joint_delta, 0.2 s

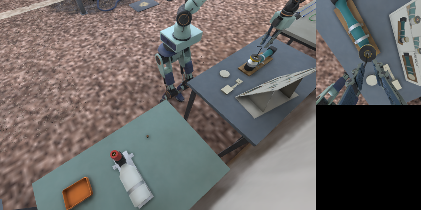R joints -45 36 -18 74 11 72 131, 506 321 1071, -1 0 -100, 97 -25 -1, 26. Torso joints 386. Base. Camera 780 -755 1690, -43 29 -86, 59 81 -2

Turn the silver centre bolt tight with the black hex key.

R541500564490459498225500 B500500500
